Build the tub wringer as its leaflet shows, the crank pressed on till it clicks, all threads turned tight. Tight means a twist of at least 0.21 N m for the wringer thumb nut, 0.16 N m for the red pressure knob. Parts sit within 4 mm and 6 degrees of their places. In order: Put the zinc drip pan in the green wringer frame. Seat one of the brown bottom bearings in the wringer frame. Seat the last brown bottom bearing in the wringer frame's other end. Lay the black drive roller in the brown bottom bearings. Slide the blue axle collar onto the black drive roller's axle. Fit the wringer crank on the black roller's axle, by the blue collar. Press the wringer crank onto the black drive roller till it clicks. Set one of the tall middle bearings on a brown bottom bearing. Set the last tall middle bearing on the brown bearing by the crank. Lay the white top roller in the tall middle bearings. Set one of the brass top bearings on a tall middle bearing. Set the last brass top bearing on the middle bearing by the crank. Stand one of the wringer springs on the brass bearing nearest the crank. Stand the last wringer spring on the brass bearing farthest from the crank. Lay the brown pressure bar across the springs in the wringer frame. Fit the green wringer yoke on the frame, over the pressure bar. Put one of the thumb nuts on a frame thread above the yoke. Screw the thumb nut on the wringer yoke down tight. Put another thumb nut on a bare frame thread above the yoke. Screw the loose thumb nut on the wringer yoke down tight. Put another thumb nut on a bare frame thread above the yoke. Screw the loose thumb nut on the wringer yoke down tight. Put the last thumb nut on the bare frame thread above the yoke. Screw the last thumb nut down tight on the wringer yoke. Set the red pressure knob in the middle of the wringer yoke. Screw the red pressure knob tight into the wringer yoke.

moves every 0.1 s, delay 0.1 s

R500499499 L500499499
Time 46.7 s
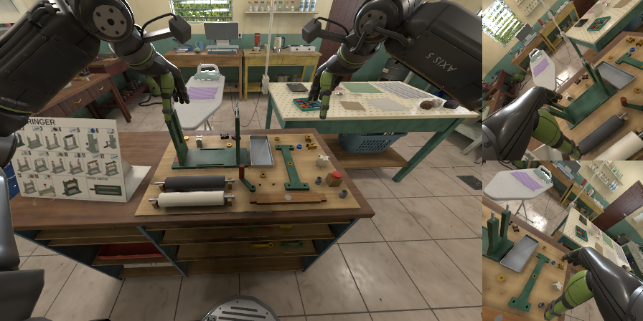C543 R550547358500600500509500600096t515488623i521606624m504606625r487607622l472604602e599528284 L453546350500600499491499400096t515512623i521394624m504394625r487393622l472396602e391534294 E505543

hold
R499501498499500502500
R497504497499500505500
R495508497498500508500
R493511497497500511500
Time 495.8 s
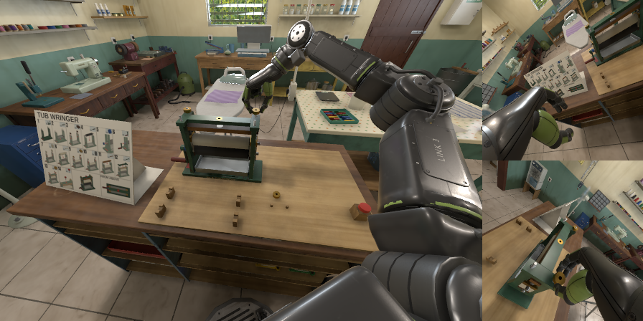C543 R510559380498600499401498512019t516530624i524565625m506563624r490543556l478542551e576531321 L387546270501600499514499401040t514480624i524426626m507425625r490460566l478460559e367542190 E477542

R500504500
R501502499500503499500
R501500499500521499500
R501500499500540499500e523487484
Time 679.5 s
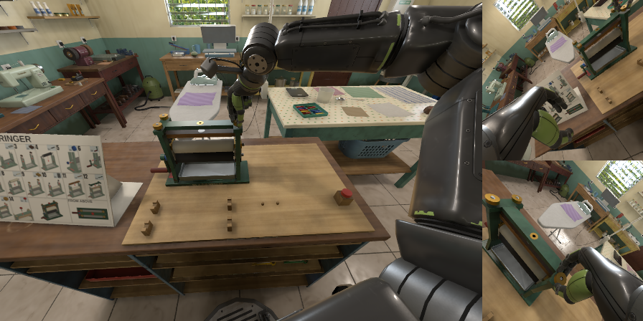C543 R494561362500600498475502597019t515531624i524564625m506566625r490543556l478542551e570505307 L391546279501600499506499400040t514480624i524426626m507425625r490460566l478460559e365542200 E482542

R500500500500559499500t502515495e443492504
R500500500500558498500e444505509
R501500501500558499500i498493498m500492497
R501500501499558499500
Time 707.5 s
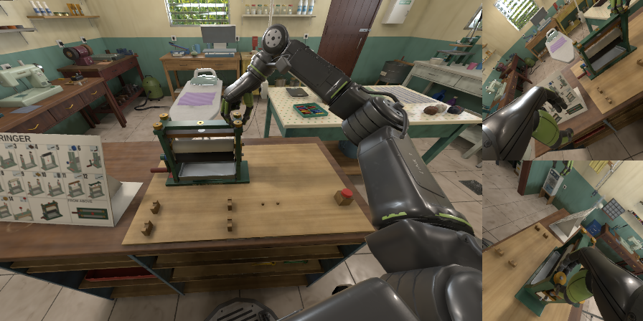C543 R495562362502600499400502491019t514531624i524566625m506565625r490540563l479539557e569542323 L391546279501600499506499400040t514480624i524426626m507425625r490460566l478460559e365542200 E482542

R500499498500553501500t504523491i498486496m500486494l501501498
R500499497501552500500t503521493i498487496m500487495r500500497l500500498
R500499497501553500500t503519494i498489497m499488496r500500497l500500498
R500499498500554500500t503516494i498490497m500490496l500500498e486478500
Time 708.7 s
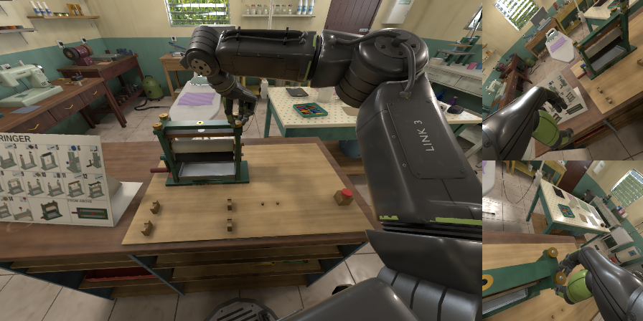C543 R494562362500600498574501567019t515531624i524565625m506564625r490542557l478542551e546513317 L391546279501600499506499400040t514480624i524426626m507425625r490460566l478460559e365542200 E482542

R500500499501536499500
R501500499t502511497r499501499
hold
hold
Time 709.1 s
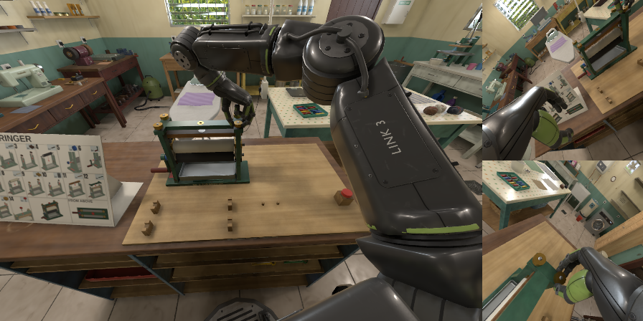C543 R494562362501600498598499519019t515531624i524566625m506564625r490542556l478542551e532512314 L391546279501600499506499400040t514480624i524426626m507425625r490460566l478460559e365542200 E482542

R501499500501501500500t501508497i498494498m500495498
R501499500501497500500t500503499i499498499m500498499
R501499499500477501500t500499500i500501500m500501500
R502499498500455501500t500497500i501503500m500503500e538484495
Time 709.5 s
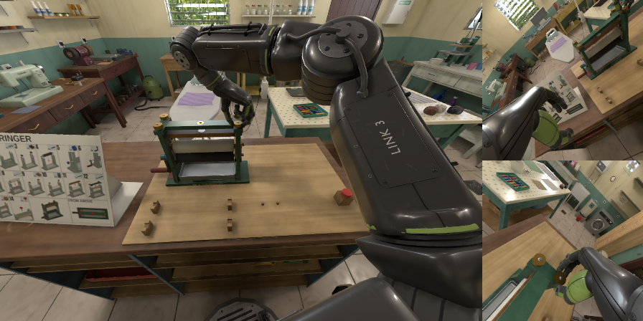C543 R494562362501600499598499521020t515530624i524566625m506564625r490543556l478542551e532512314 L391546279501600499506499400040t514480624i524426626m507425625r490460566l478460559e365542200 E482542

R503499499500443501500t500495500i501504500m500505500
R503498499500442500500t500494500i500505500m501506500r500498504l501498503
R502498499500442500500i499502500r500499503e555502497
R502499499500442501500m501502500r500498507l501498506
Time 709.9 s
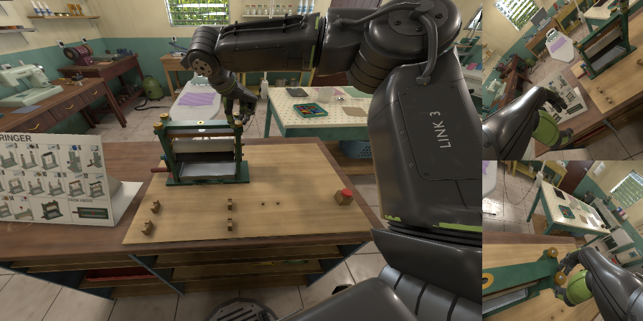C543 R494562362501600499557501582029t515525624i525571625m506569625r490542557l478541552e551507313 L391546279501600499506499400040t514480624i524426626m507425625r490460566l478460559e365542201 E482542

R502498500500442501500r500499504l500499504
R503498500500442501500e548525500
R503499500500446501500r500500502l500500502
R503499501500450501500
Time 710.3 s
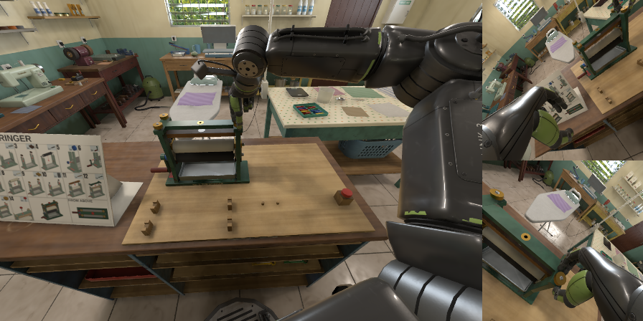C543 R494562362502600499474502596033t515523624i524571625m507571625r490540563l478539557e573514312 L391546279501600499506499400040t514480624i524426626m507425625r490460566l478460559e365542200 E482542

R502499502500452501500r500500502l501500502
R501499501500454501500r500500502e504533512
R501500501500454501500e494539517
R502500501499452500500
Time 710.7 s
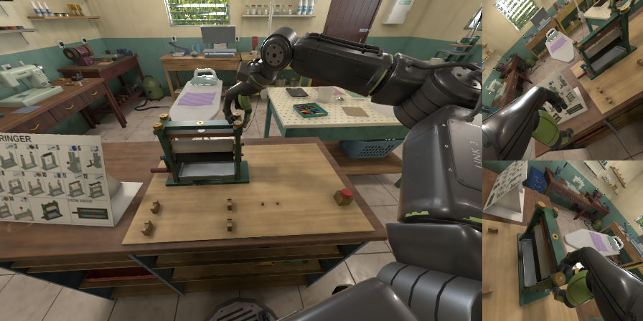C543 R494561362501600500416501555033t515523624i524571625m507571625r490540565l479539559e580527315 L391546279501600499506499400040t514480624i524426626m507425625r490460566l478460559e365542200 E482542

R502500501499450500500
R501500500500446500500
R500500499500445500500t500502500i500497500m500496500
R499499498500461501500t501506500i500494500m500494500
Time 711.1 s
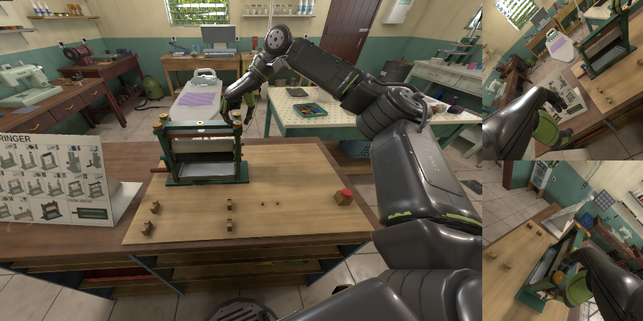C543 R495562363501600499401501483033t515523624i524571625m507571625r490540566l479539560e569537322 L391546279501600499506499400040t514480624i524426626m507425625r490460566l478460559e365542200 E482542

Rt501511498i499495499m499495498r500500499l500500499
Rt500505500i500496500m500495500r500500501l500500501
Rt500497501i500501501m500496501
R502499499i500501500m500500501r500500501
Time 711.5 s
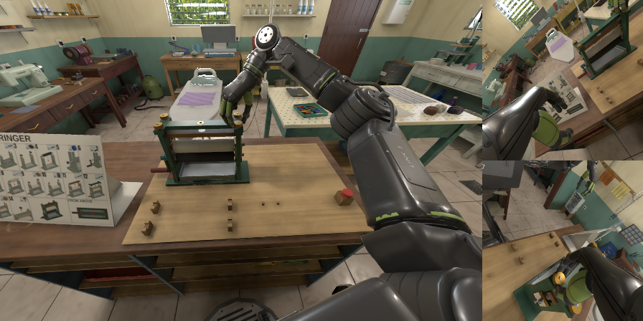C543 R494562362500600499413500451022t515529624i523567625m506565624r490540565l479539559e559537325 L391546279501600499506499400040t514480624i524426626m507425625r490460566l478460559e365542200 E482542

Rt501512497i499494498m500496497r500500499l500500498
Rt503527490i498487496m499489494r500500497
R502500499500499500500t504534486i498483495m499485493l501500497
R502499499t502523491i499488496m500490496r500500497l501501497
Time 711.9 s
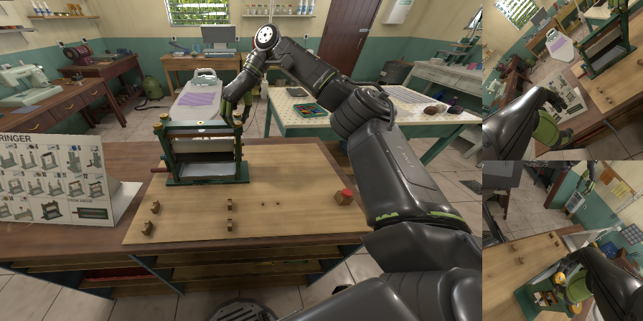C543 R494562363501600499413500451019t515530624i523566625m506564624r490540565l478539559e559537325 L391546279501600499506499400040t514480624i524426626m507425625r490460566l478460559e365542200 E482542

R501499499500500500500t502521492r500500497
R503499500500503500500r500500497l501500498
R505499502500506500500m500491496r500500497l500500498
R506499504501510500500t502522492i498487496m500490496l500500498e510497498
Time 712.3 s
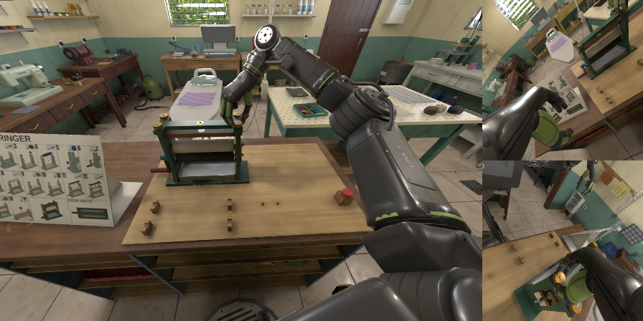C543 R494562363500600499412500452018t515531623i524566625m506563624r490540561l479540556e559537325 L391546279501600499506499400040t514480624i524426626m507425625r490460566l478460559e365542200 E482542

R506499505501515500500t503525490i497484495m499488495r500501497l500500498
R507499503500529500500t503527488i497481494m499486494l500501498
R508499501500545499500t503528487i496479493m499485493r500501498l500501498
R508498499501552500500t503527488r500501498e543490483
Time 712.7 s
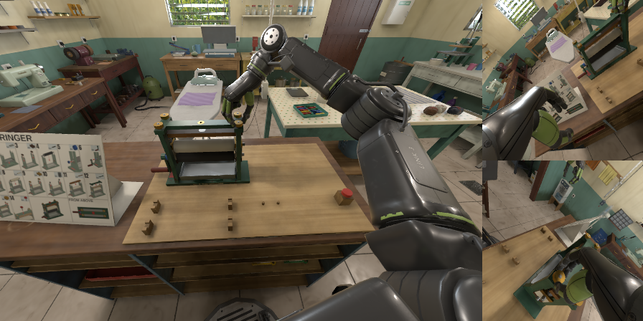C543 R496562364501600499403500475017t516534623i525568625m506563624r490541558l479540553e567537324 L391546279501600499506499400040t514480624i524426626m507425625r490460566l478460559e366542201 E482542

R507498497501552500500i496478492l500501499e535485482
R507498496500550500500e523483485
R506498495500549500500r500501499l500501499e511481489
R505498495501541500500t502525489m500486494e504483492
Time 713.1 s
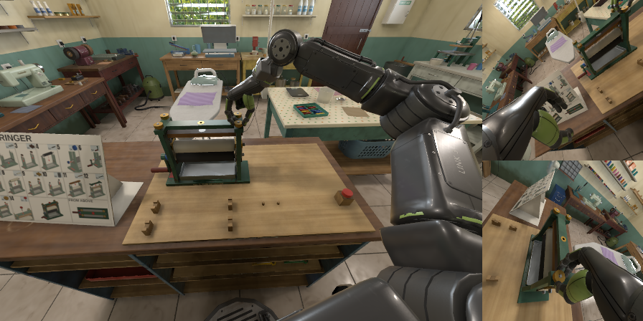C543 R496562362501600499412502547016t516534623i525568625m505563624r490542556l478541551e581532317 L392546279501600499506499400040t514480624i524426626m507425625r490460566l478460559e366542200 E482542

R505498496501523500500
hold
Rt502524490r499501500
hold
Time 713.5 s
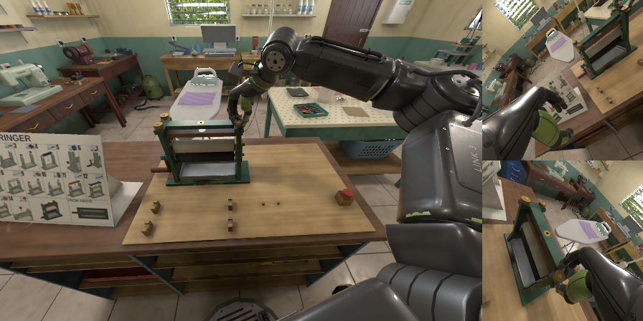C543 R496562362500600500436501577016t516535623i525568625m505563624r490542556l478542551e583528314 L392546279501600499506499400040t514480624i524426626m507425625r490460566l478460559e366542200 E482542

R505499497500508499500
R504499495499527499500
R502500493499543499500t502522490i496478492m500487494
R501500493499551499500e467475503
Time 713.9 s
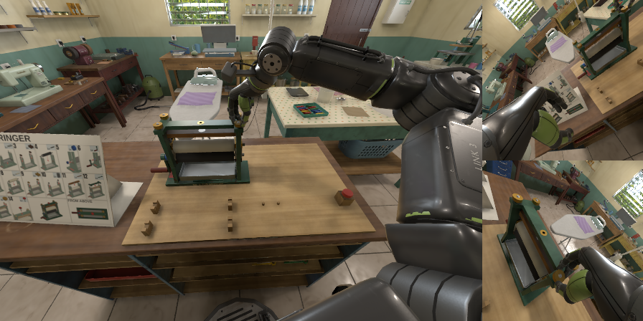C543 R496562361501600499450501587016t516535623i525569625m505563624r490543556l478542551e580525314 L392546279501600499506499400040t514480624i524426626m507425625r490460566l478460559e366542200 E482542

R500500493500546499500e463477503
R501500494500527499500
Rt502524490i496477492
R503500495499502500500
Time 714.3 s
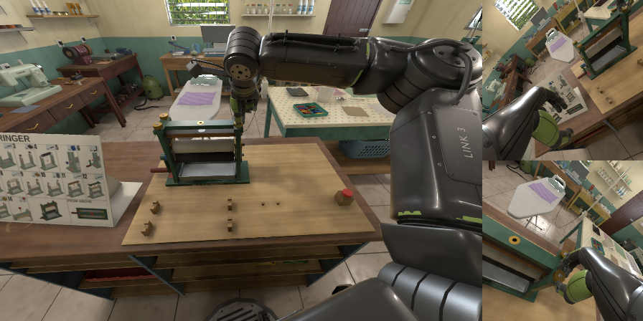C543 R496562360501600500508500600016t516535623i525568625m505563624r490543556l478542551e569517315 L391546278501600499506499400040t514480624i524426626m507425625r490460566l478460559e366542199 E482542

hold
hold
R500500495499521499500
R498500495499543499500e455488504
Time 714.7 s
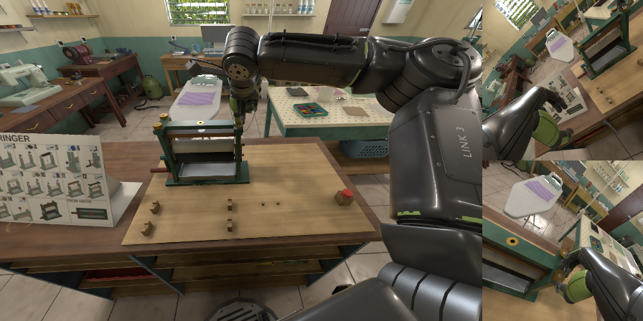C543 R495562360500600500510500600016t516535623i524569625m505563624r490543556l478542551e568517315 L391546278501600499506499400040t514480624i524426626m507425625r490460566l478460559e365542199 E482542

R496500495499552499500e444480497
R496500495499550499500e444478491
R497499495500532500500e463488493
R498499496500512500500t507521491i496477491e484497498
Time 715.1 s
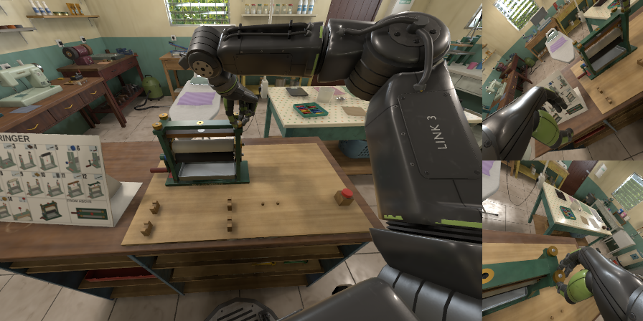C543 R494562360501600499570500572014t512536622i525568625m505562623r490543556l478542551e548510314 L391546278501600499506499400040t514480624i524426626m507425625r490460566l478460559e365542200 E482542

hold
Rt510519492m501489495
R499499496499503500500
R497499496499520500500e476497496
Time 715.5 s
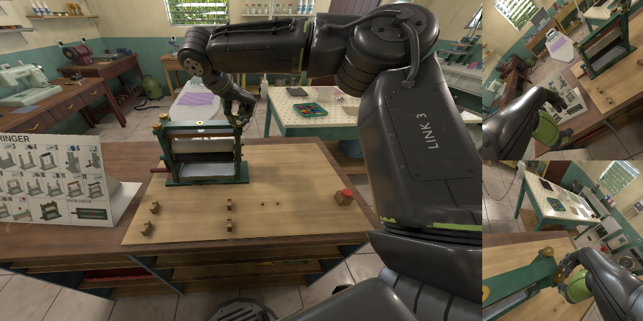C543 R494562360501600499577500564014t511536622i525568625m505562623r490543556l478542551e544509313 L391546278501600499506499400040t514480624i524426626m507425625r490460566l478460559e365542200 E482542

R495499497500534500500t510520492m500490496e462501496
R495499497500526500500e472504499
hold
R496498498500502501500
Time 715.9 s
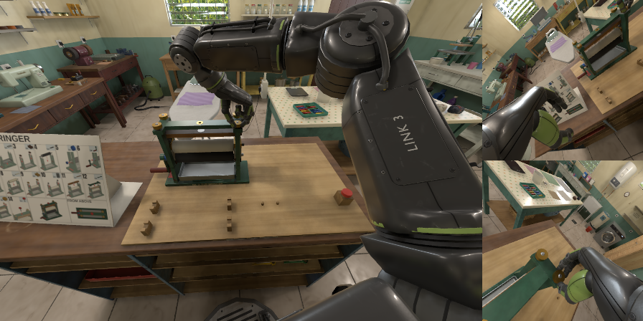C543 R494562360501600499594499535013t511537622i524568625m507561623r490543556l478542551e535509313 L391546279501600499506499400040t514480624i524426626m507425625r490460566l478460559e365542200 E482542

Rt511518492m499494497
Rm499494498
R496499500t511517493
R498498503m500495498
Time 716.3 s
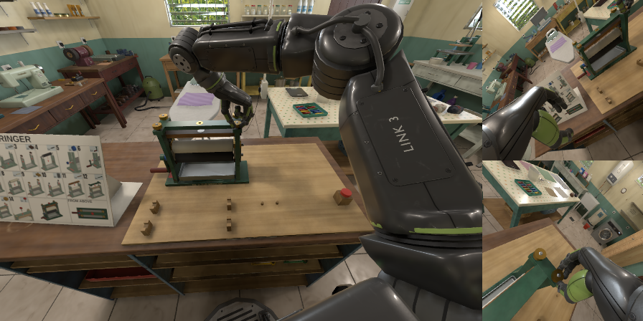C543 R493562360501600498594499533011t512537622i523568625m506559623r490543556l478542551e534509314 L391546279500600499506499400040t514480624i524426626m507425625r490460566l478460559e364542201 E482542

R501498506t508513495i498482494m500497498
R501498507t503505499i499494499m500499500
R500498506t500500499i500502500m500502500
Rt501498499i500504500m500504500
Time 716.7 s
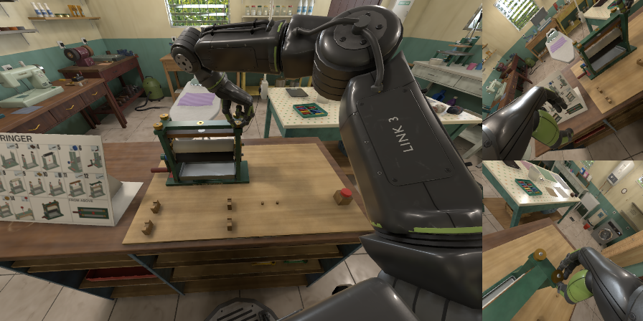C542 R494562361501600498594500534012t512535622i523567625m506558623r490543556l478542551e534510315 L391546279501600499506499400040t514480624i524426626m507425625r490460566l478460559e365542201 E482542

Rt501496500i500505500m500506500
Rt503490501i500506500m501511501r500498503l501498504
Rt504489502i500503500m502511502r501497504l500499503
Rt504490502i500498500m502509502r500499505l501498506
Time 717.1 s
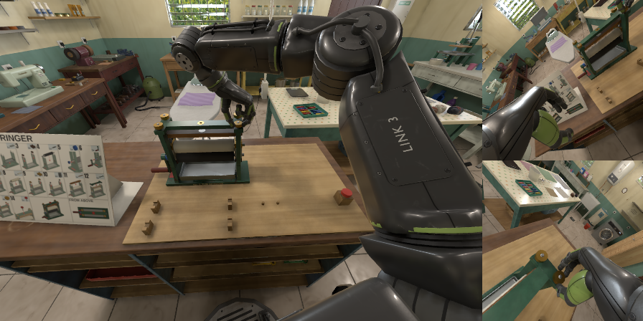C543 R494562362501600499594500534025t512529622i523573625m505566623r490542557l478541552e535510314 L391546279501600499506499400040t514480624i524426626m507425625r490460566l478460559e365542201 E482542

R502499498501496500500t502497501i500496500m501504501r500499503l500499503
R502498497501478500500m500499500l500500503
R502498498500459500500t500502500m499497500r500500502l500500502
R503498499500449501500r500500502e546492496
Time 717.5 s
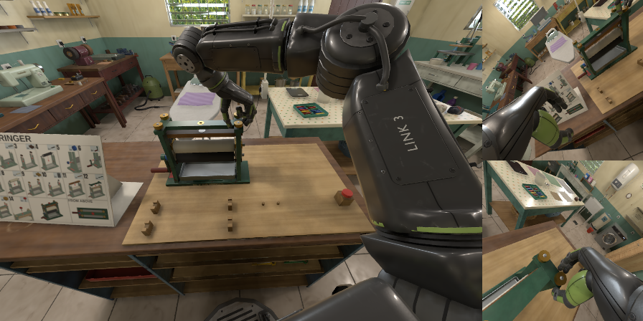C543 R494562362501600499589499546035t515522624i523571625m507573625r490540562l478540557e539509313 L391546279501600499506499400040t514480624i524426626m507425625r490460566l478460559e366542200 E482542

R503499499500447501500r500500502
R503499499500447500500r500500502l501500501
R502499500500447500500r500500502e550513499
R502499500500447501500r500500502
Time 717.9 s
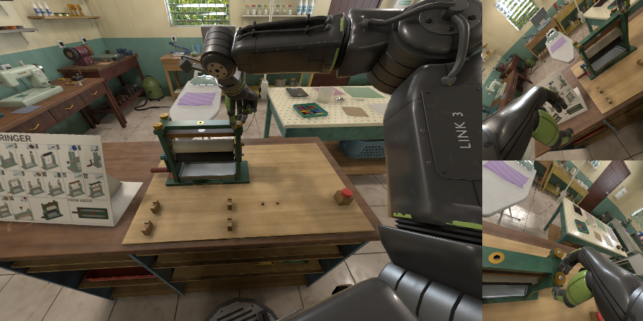C543 R494561362501600499531500595033t515523624i523571625m506571625r490540564l478539558e559508313 L391546279501600499506499400040t514480624i524426626m507425625r490460566l478460559e365542201 E482542

R502499500500450501500t500505500i500495500m500495500l500500501
R502499500500469501500t500502500i500498500m500499500e524515500
R502499500500489501500t501514497i500494499m500494498r500500498l500500499
Rt499503500i500496500m500495500r500500501l500499500
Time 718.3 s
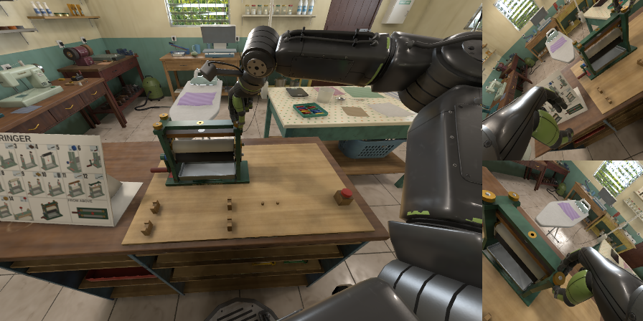C543 R494562362501600499466501594027t516526624i523568625m506568625r490540566l479539560e575516312 L391546279501600499506499400040t514480624i524426626m507425625r490460566l478460559e365542200 E482542

Rt499502501m500496501r500500501
Rt500499500i500501500m500501500r500500501
R501500499t502515495i499494498m500496497r500500498l501501499
Rt503526490i499489496m500490495r500500497l501501497
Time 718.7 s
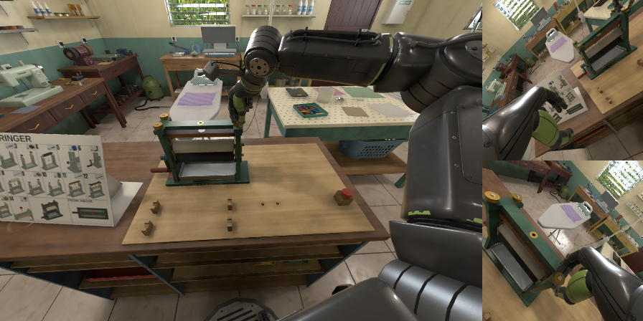C543 R495561362501600500465501594023t515528624i524567625m506565625r490540566l478539560e576516312 L391546279501600499506499400040t514480624i524426626m507425625r490460566l478460559e365542200 E482542

Rt502520493i499490497m500492497r500500497
R502499497500503500500t502522492i499489497m500491497r500500497l501500497
R504499495500506500500i498489497r500500497
R505499494500511500500t503524491i498486496m499488495r500500497l500500498
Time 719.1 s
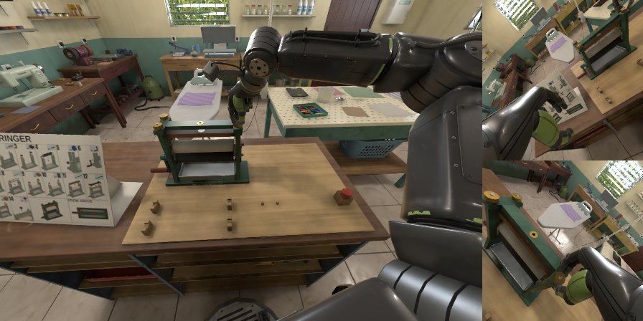C543 R495562362500600499467501594019t515531623i524566625m506565624r490540563l479540556e575515312 L391546279501600499506499400040t514480624i524426626m507425625r490460566l478460559e365542200 E482542

R505499494500516500500t503525490i497483495m499486494r500500497l500500498
R503499494499524499500t504527488i497480493m499484493l500500498
R502499495499529499500t505528487i496478492m500483492r500501497l500501498e474485500
R502499495500520499500i496477492l500501498e480488499
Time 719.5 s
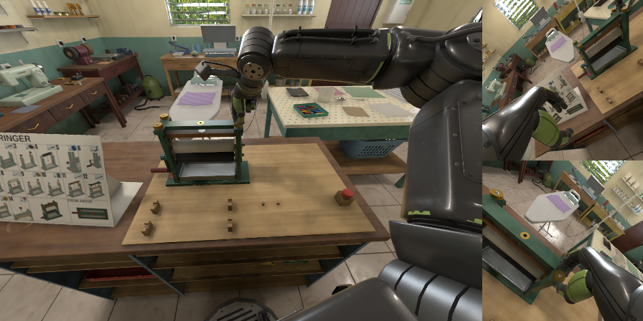C543 R496562360500600500490500599016t514535622i525568625m506565624r490540559l479540554e572512311 L391546279501600499506499400040t514480624i524426626m507425625r490460566l478460559e365542200 E482542

hold
R503499495499502500500t509527488m498481492r500501499l500501499
hold
R502499495499504500500t510525489i495479493m499482493r500501499l500501499
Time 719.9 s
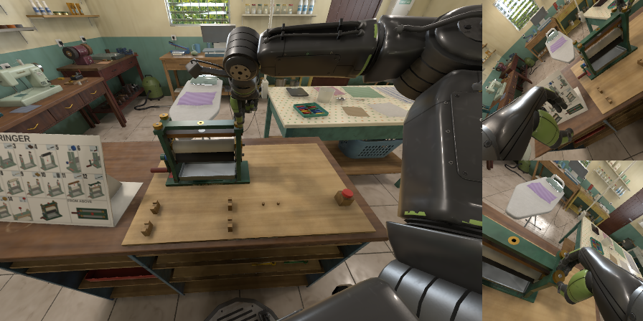C543 R496562360501600500507500600015t512536622i526567625m506565624r490541557l478541552e568509310 L391546278501600499506499400040t514480624i524426626m507425625r490460566l478460559e365542199 E482542

R499499496499519500500t508523489i494479493m501489495r499501499
R498500496499534500500t508521491i494480494m501491496
R497499496500526499500t508519492i495481494m500492496r500501499
R498499496500510499500t510517492i496477492m500493496
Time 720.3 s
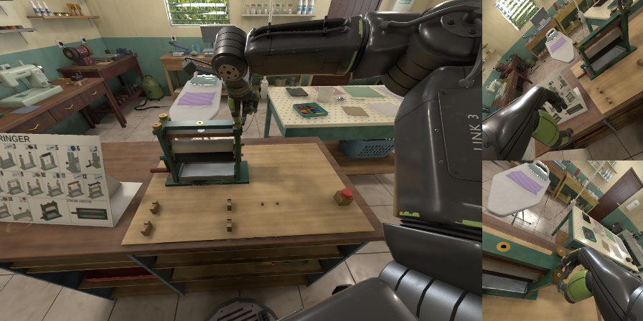C543 R495562360500600499533501594012t512537622i525570626m506560623r490542556l478542551e560508312 L391546279501600499506499400040t514480624i524426626m507425625r490460566l478460559e365542200 E482542

Rt509518493i497474492m500496499
Rt509517494i497475492m500499501
R497499498499503500500t509516494i497475492m500501502
R495499498499520500500t510516494i498480494e476496500
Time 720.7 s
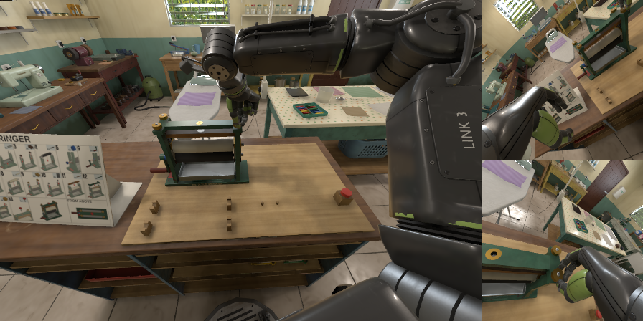C543 R495562360501600500541500591008t513539622i523570626m505553621r490543556l478542551e557507312 L391546279501600499506499400040t514480624i524426626m507425625r490460566l478460559e364542200 E482542

R494499498500534500500t510513496i497481495m501503502e462496500
R493499498500525500500t511510496i497483495m501503501
R495499498500510500500t512507498i497484496m500503501
R496499498500502501500t506505498i498487497m500500499
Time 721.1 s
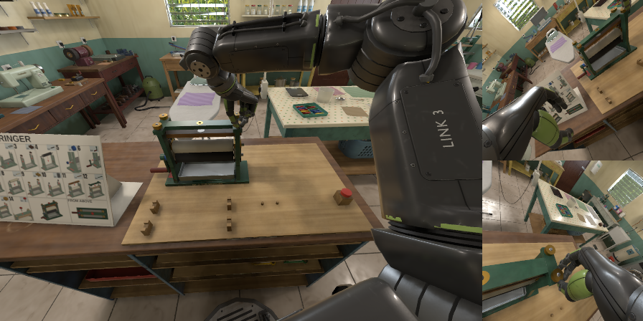C543 R495562360501600499569500573008t510540622i525570626m506556623r490543556l478542551e547506312 L391546279501600499506499400040t514480624i524426626m507425625r490460566l478460559e365542201 E482542

Rt506504499
R496499499500503501500
R495499499500519500500
R493499499500533500500t507506498
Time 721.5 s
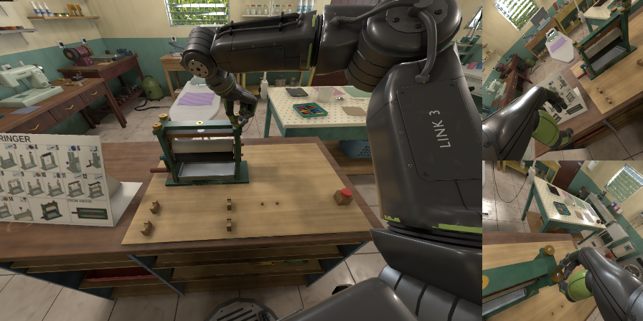C543 R494562360501600499571500570008t509540622i525569626m506557623r490543556l478542551e546506312 L391546279501600499506499400040t514480624i524426626m507425625r490460566l478460559e364542201 E482542

R493499499500526500500m500499500
Rt509506499i498486497m500497500
hold
hold
